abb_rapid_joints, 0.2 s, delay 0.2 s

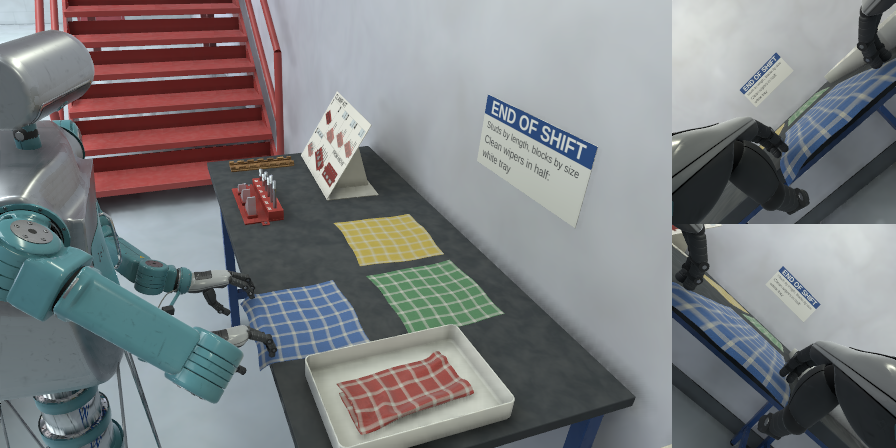R joints 63 25 -126 114 -25 -101 122, 401 -100 2, 53 0 -85, 85 -1 53, 60, tips 15 9 125, 21 84 126, 4 84 125. L joints 4 29 -57 115 -54 -62 79, 399 111 3, 54 0 -84, -84 0 -54, 60, tips 15 -10 125, 21 -85 126, 4 -87 125. Torso joints 337. Base. Camera 267 -973 834, 30 82 -49, 94 -33 2
T_ROB_R: MoveAbsJ [62.9,24.8,-126.1,114.2,-24.7,-100.5,121.6], vmax, fine, tool0;
T_ROB_R: g_MoveTo 60.4;
T_ROB_R: Set_thumb [15.3,8.6,124.8];
T_ROB_R: Set_index [20.8,84.2,125.6];
T_ROB_R: Set_middle [4.5,83.8,125.1];
T_ROB_L: MoveAbsJ [3.9,28.9,-56.9,115.4,-53.5,-62.1,79.3], vmax, fine, tool0;
T_ROB_L: g_MoveTo 60.4;
T_ROB_L: Set_thumb [15.2,-10.2,124.7];
T_ROB_L: Set_index [21.1,-84.8,125.5];
T_ROB_L: Set_middle [4.2,-86.5,125.4];
Set_torso [337.5];
Set_base [0.0,0.0,0.0];

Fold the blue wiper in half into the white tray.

T_ROB_R: MoveAbsJ [52.7,23.4,-124.0,102.5,-43.8,-103.7,122.0], vmax, fine, tool0;
T_ROB_R: g_MoveTo 51.4;
T_ROB_R: Set_thumb [15.3,12.6,124.8];
T_ROB_R: Set_index [20.8,78.8,125.6];
T_ROB_R: Set_middle [4.5,80.6,125.1];
T_ROB_L: MoveAbsJ [2.7,27.2,-59.4,103.4,-79.2,-59.7,100.3], vmax, fine, tool0;
T_ROB_L: g_MoveTo 53.4;
T_ROB_L: Set_thumb [15.3,-13.6,124.7];
T_ROB_L: Set_index [21.1,-80.5,125.5];
T_ROB_L: Set_middle [4.3,-83.1,125.5];
